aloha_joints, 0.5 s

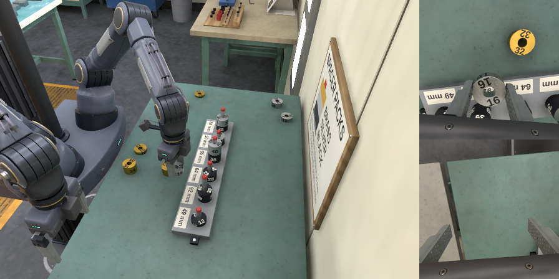R joints 16 -4 -12 103 -19 72 -24, 311 -432 1062, 0 0 -100, 0 100 0, 110. L joints -36 54 8 76 -23 66 41, 453 -112 954, -1 0 -100, 22 98 0, 45. Torso joints 511. Base. Camera 670 -738 1666, -13 73 -67, 98 19 1
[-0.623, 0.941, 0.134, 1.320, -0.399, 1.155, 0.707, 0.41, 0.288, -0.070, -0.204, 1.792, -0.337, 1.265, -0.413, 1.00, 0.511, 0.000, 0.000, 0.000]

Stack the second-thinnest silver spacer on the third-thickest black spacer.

[-0.506, 1.006, 0.094, 1.044, -0.390, 1.308, 0.576, 0.23, 0.288, -0.071, -0.204, 1.792, -0.337, 1.264, -0.415, 1.00, 0.511, 0.000, 0.000, 0.000]
